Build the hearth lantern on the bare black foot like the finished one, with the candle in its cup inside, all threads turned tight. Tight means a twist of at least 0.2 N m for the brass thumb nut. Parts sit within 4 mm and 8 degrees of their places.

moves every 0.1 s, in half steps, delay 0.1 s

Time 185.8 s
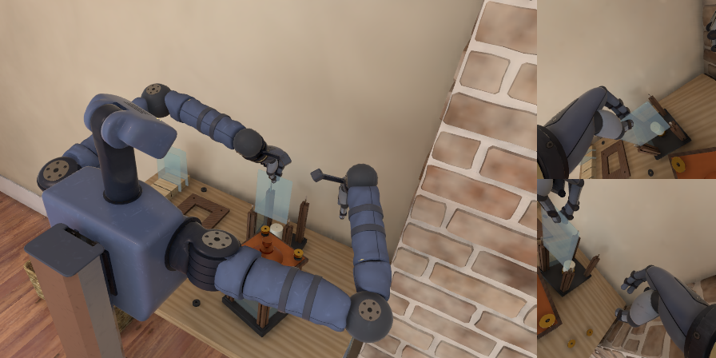C538 R563700480501600505519495598038t515521624i524573626m506574626r490540566l479539559e558680379 L517700510509599508448512416000t514459623i519447625m505448624r490457556l479462554e431653529

hold
L500500500500502500500
L500502500
L499502502
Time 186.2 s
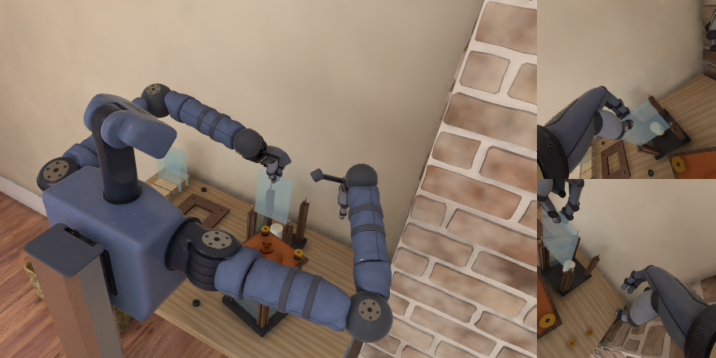C538 R563700480501600505519495598038t515521624i524573626m506574626r490540566l479539559e558680379 L517701510509599508447512416000t514459623i519447625m505448624r490457556l479462554e431653529

L499502502
L498502499500502500500
hold
hold
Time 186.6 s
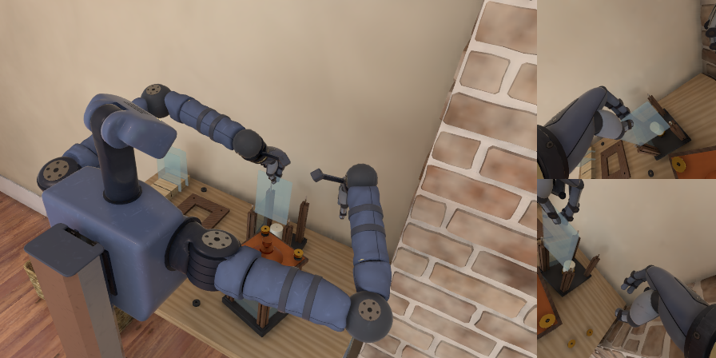C538 R563700480501600505519495598038t515521624i524573626m506574626r490540566l479539559e558680379 L517701510509599508446512417000t514459623i519447625m505448624r490457556l479462554e430654530

hold
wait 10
L499498502500498500500
hold
hold
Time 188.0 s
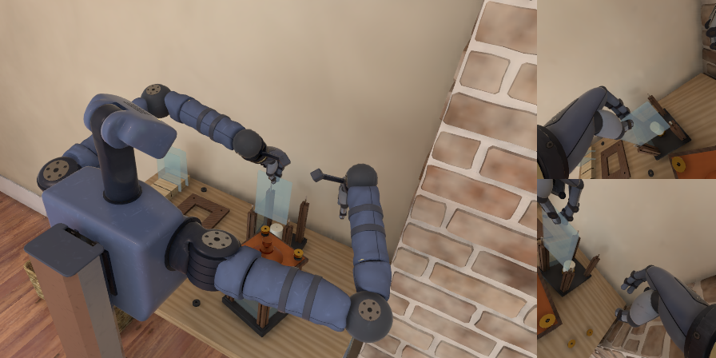C538 R563700480501600505519495598038t515521624i524573626m506574626r490540566l479539559e558680379 L517701510509599508447512416000t514459623i519447625m505448624r490457556l479462554e430654530

hold
hold
hold
hold
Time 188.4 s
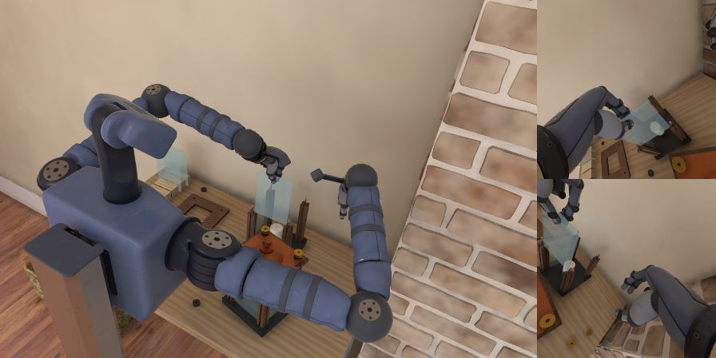C538 R563700480501600505519495598038t515521624i524573626m506574626r490540566l479539559e558680379 L517701510509599508447512416000t514459623i519447625m505448624r490457556l479462554e430654530

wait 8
L500500500
hold
L498502499
L498502499
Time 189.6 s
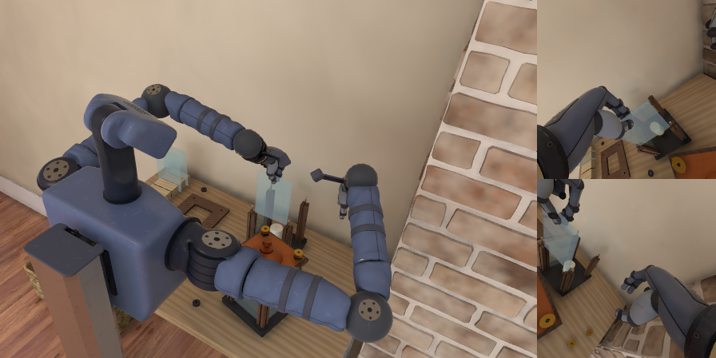C538 R563700480501600505519495598038t515521624i524573626m506574626r490540566l479539559e558680379 L517701510509599508447512416000t514459623i519447625m505448624r490457556l479462554e431654530

L500502500
L500502500
L498504499
L498504499
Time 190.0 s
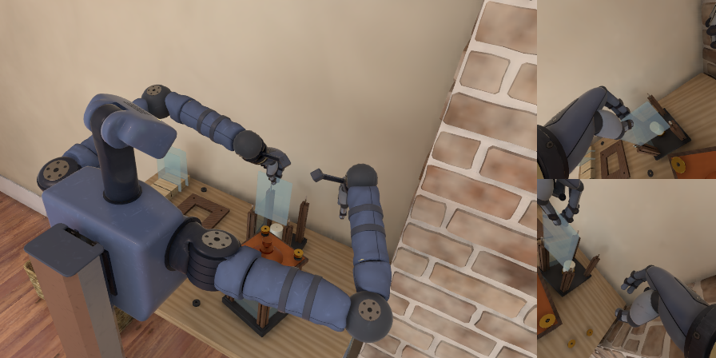C538 R563700480501600505519495598038t515521624i524573626m506574626r490540566l479539559e558680379 L517702510509599508447512416000t514459623i519447625m505448624r490457556l479462554e431654530

L499502502
L499502502
hold
hold
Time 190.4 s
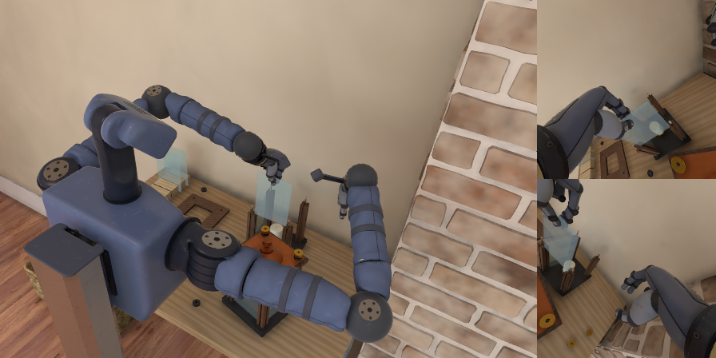C538 R563700480501600505519495598038t515521624i524573626m506574626r490540566l479539559e558680379 L517703511509599508447512416000t514459623i519447625m505448624r490457556l479462554e431655530

hold
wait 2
L498504499
L498510499
L497518500501500498500
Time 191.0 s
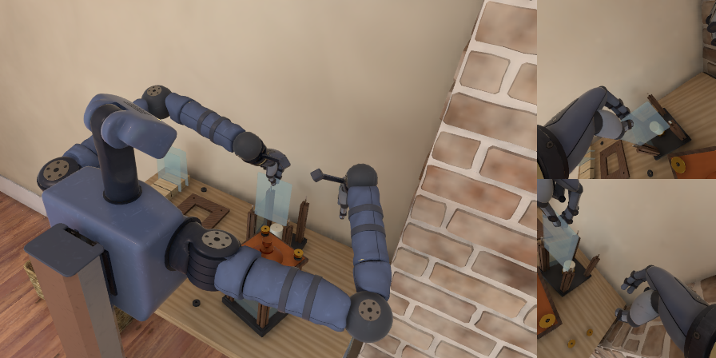C538 R563700480501600505519495598038t515521624i524573626m506574626r490540566l479539559e558680379 L516704510509599508447512416000t514459623i519447625m505448624r490457556l479462554e431655530

L497524500500500497500
L497536500
L499548502e508546509
L500558500e509562512
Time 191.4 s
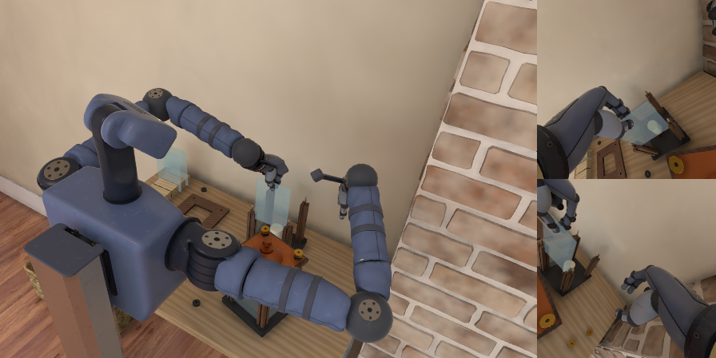C538 R563700480501600505519495598038t515521624i524573626m506574626r490540566l479539559e558680379 L516709511510599508447512416000t514459623i519447625m505448624r490457556l479462554e431658531

L500564500e506574512
L498568499e508572506
L498568499e504574505
L498566499e502572501
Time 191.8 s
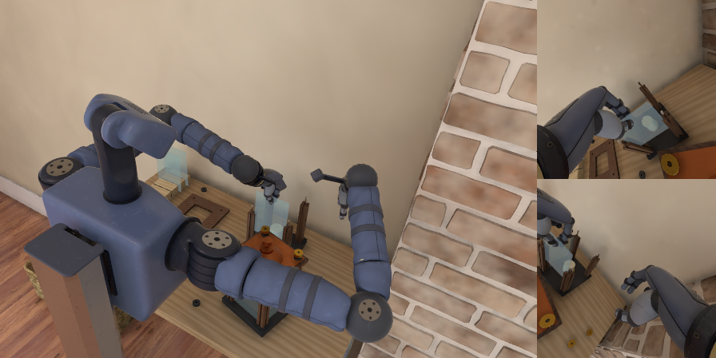C538 R563700480501600505519495598038t515521624i524573626m506574626r490540566l479539559e558680378 L516725511510599508447512416000t514459623i519447625m505448624r490457556l479462554e433677534

Re500500500 L498566499e500572500
L500564500e497568498
L500556500e494568495
L497542500
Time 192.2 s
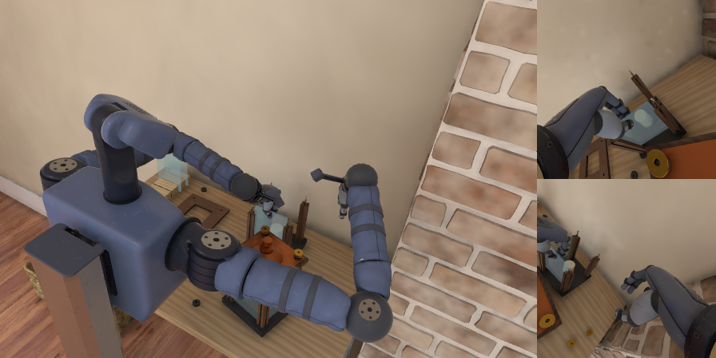C538 R563700480501600505519495598038t515521624i524573626m506574626r490540566l479539559e558680378 L516740511510599508447512416000t514459623i519447625m505448624r490457556l479462554e432693533

L498524499
L500514500e500516497
L500508500e497520498
L500504500
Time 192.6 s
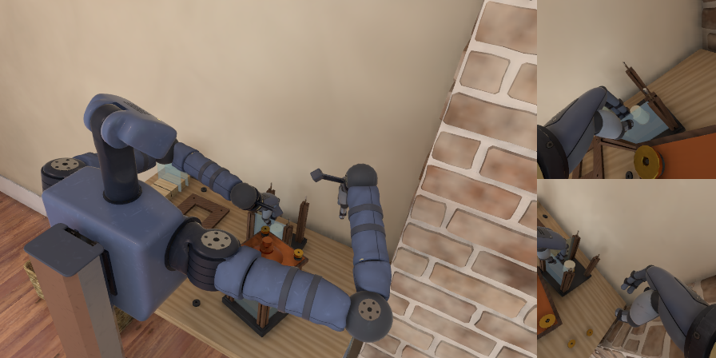C538 R563700480501600505519495598038t515521624i524573626m506574626r490540566l479539559e558680378 L516745511510599508447512416000t514459623i519447625m505448624r490457556l479462554e432696533

hold
L498500499
hold
hold
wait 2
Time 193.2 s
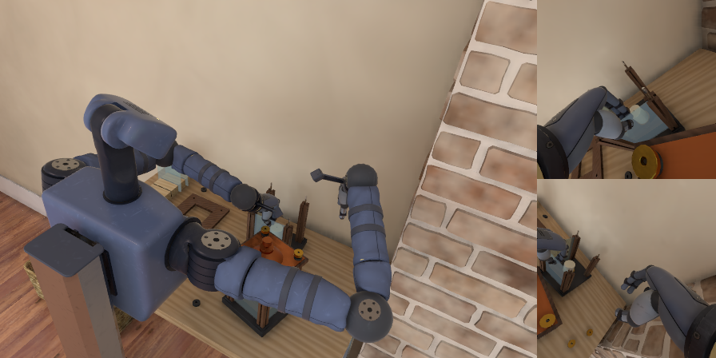C538 R563700480501600505519495598038t515521624i524573626m506574626r490540566l479539559e558680378 L516745510510599508447512416000t514459623i519447625m505448624r490457556l479462554e431698532

Lt501485494i500509497m500506497
Lt499500500i500501500m500501500
Lt500502500i500499500m500499500
Lt500503500i499498500m500497500
Lt500503500i499496500m500496500
Lt500506500i500493500m500493500r500501502l500500501
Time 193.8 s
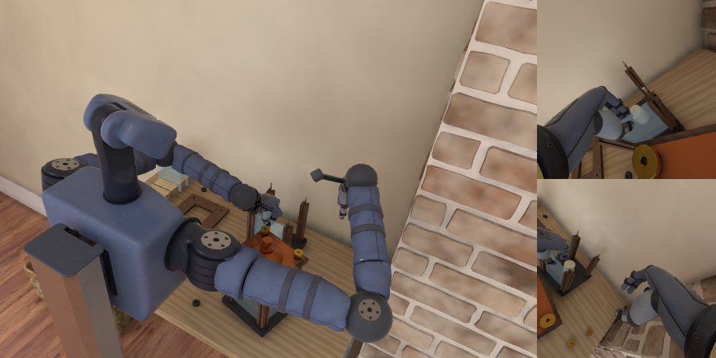C538 R563700480501600505519495598038t515521624i524573626m506574626r490540566l479539559e558680378 L516745510510599508447512416001t514462624i519445626m504446624r490457556l479462554e431698532

Li503494500m501494501r500502504l500500502
Lt501505501m501495501r500501503l500499504
Li503498500m501497501r500501506
Li503499500l500499503
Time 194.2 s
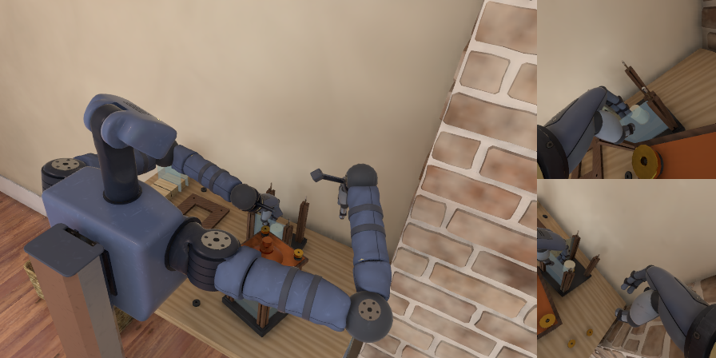C538 R563700480501600505519495598038t515521624i524573626m506574626r490540566l479539559e558680378 L516745511510599508447512416014t514468624i521438626m505439625r490459560l479461556e431698532

L500496500m501499500r500501505l500500502
L500490500r500500502
L500480500r500500502
L498468499r500500501
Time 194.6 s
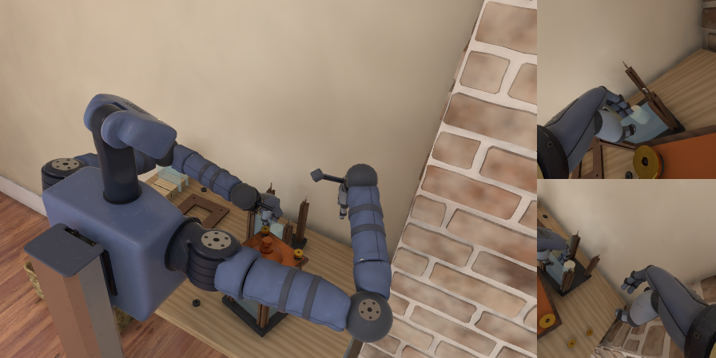C538 R563700480501600505519495598038t515521624i524573626m506574626r490540566l479539559e558680378 L516744511510599508447512416017t515469625i524437626m506437625r490460565l478461559e431697533

L496458505l501500501
L494456518502500501500
L487464538500500503500
L480476560500498503500
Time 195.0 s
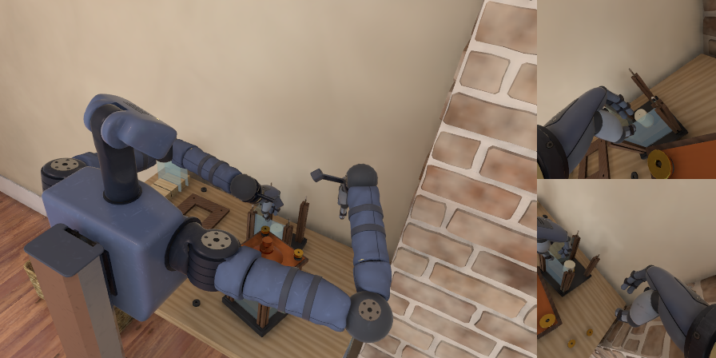C538 R563700480501600505519494598038t515521624i524573626m506574626r490540566l479539559e558680378 L516736512510599509447513416017t515469625i524437626m506437625r490460566l479461560e431694534

L473488580501498506500e456480530
L469494596502498507500
L461498600502498507500
L451500593501498506500
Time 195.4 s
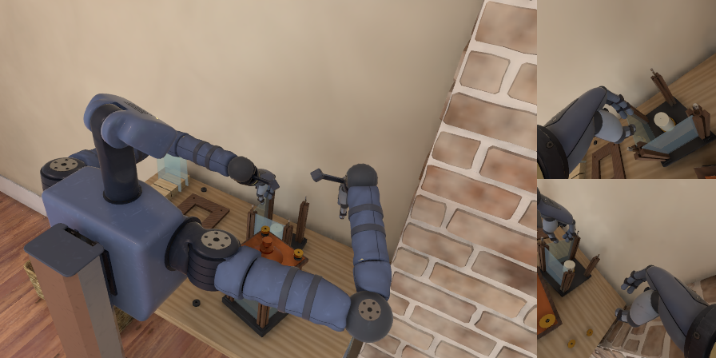C538 R563700480501600505519494598038t515521624i524573626m506574626r490540566l479539559e558680378 L509733531505599510448511415017t515469625i524437626m506437625r490460566l479461560e418690542

L441500586502498504500e430492528
L432500579502498507500e427488525
L426500577502498507500e422492522
L423500575502498507500e420492518
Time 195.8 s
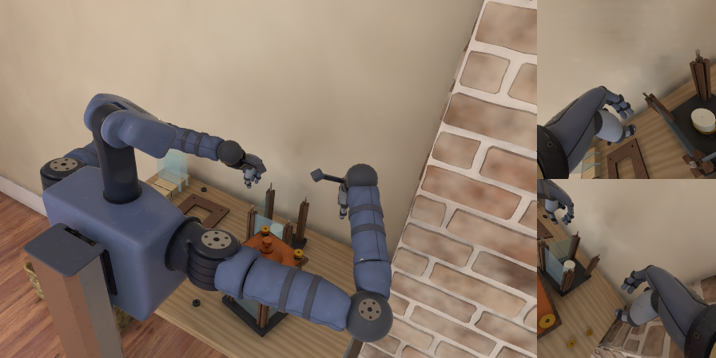C538 R563700480501600505519495598038t515521624i524573626m506574626r490540566l479539559e558680378 L498733548501599511448510415017t515469625i524437626m506437625r490460566l479461560e406688546

L421498573502498507500e420490513
L422500572502498507500e424490509
L422500572502498507500
L423500575502498507500
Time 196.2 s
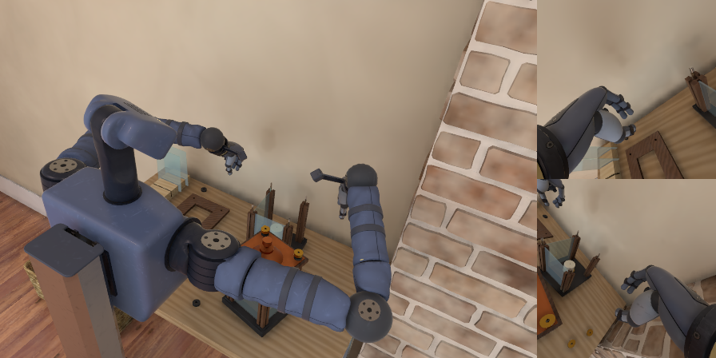C538 R563700480501600505519494598038t515521624i524573626m506574626r490540566l479539559e558680379 L481733564496599513449509414017t515469625i524437626m506437625r490460566l479461560e389687549

L423500575501498506500
L421500573501498506500
L419500572502498507500e439492492
L420502571502498507500e443490490
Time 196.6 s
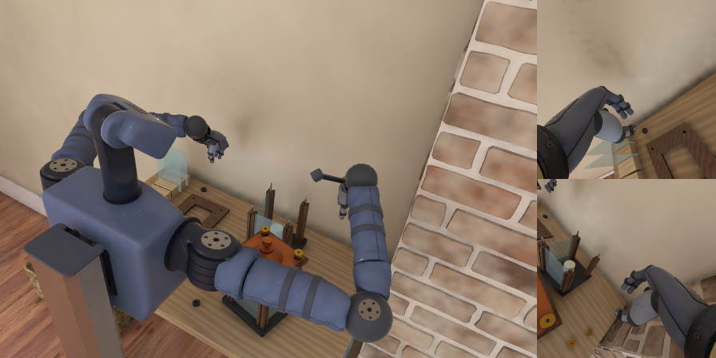C538 R563700480501600505519495598038t515521624i524573626m506574626r490540566l479539559e558680378 L461733583491599514450507414017t515469625i524437626m506437625r490460566l479461560e370686548

L418506564502498507500e442496487
L412512552502498507500e437498484
L406518543502498507500e437500481
L402522532502498507500e433504476
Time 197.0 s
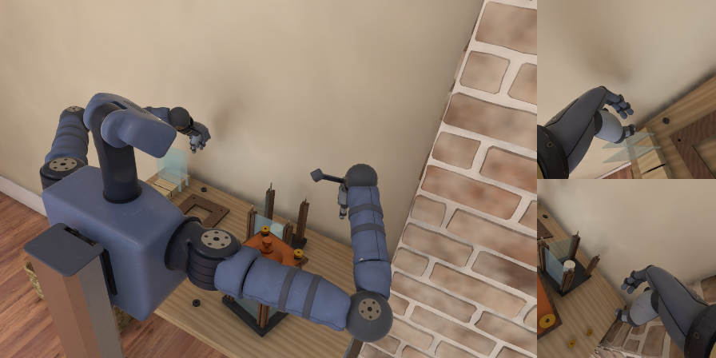C538 R563700480501600505519495598038t515521624i524573626m506574626r490540566l479539559e558680378 L445734595486598515451506413017t515469625i524437626m506437625r490460566l479461560e361685546

L407524525504498505500e437506474
L416522520502498504500e445502474
L435518514502498504500
L458512509
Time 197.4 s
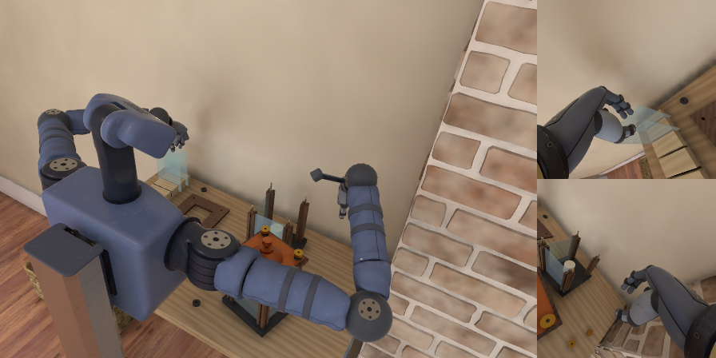C538 R563700480501600505519495598038t515521624i524573626m506574626r490540566l479539559e558680378 L425739601482597517452506413017t515469625i524437626m506437625r490460566l479461560e347686540

L478508506
L492502504499500502500
hold
L501498498
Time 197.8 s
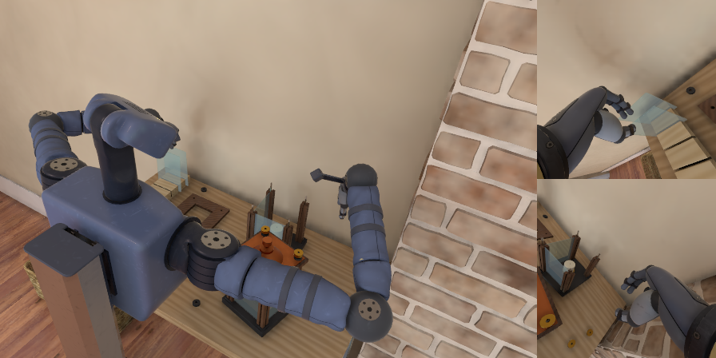C538 R563700480501600505519495598038t515521624i524573626m506574626r490540566l479539559e558680378 L418741603480597517452505412017t515469625i524437626m506437625r490460566l479461560e343686538

hold
hold
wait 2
Lt500496499i500502499m500502499
Lt501486496i499507498m500506498r500500498l500500498
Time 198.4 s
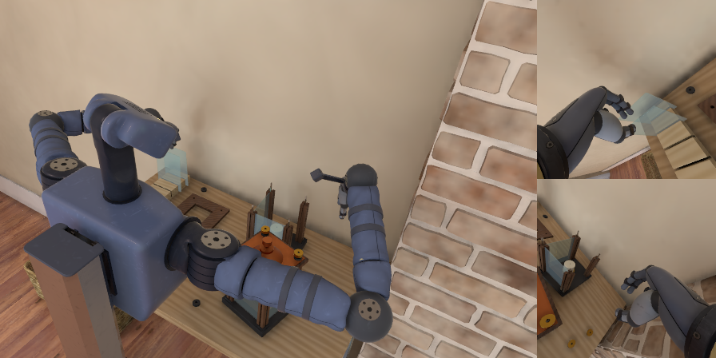C538 R563700480501600505519495598038t515521624i524573626m506574626r490540566l479539559e558680378 L418741602480597517452505412016t515469625i524438625m506437625r490460566l479461560e343686538

Lt500495498i500502499m500502499r500501500l500500499
Lt501487496i499506498m499505498r500500498l500500498
Lt502482492i498509497m499509496r500500497l500500497
Lt503478490i498511496m499511495l501500497
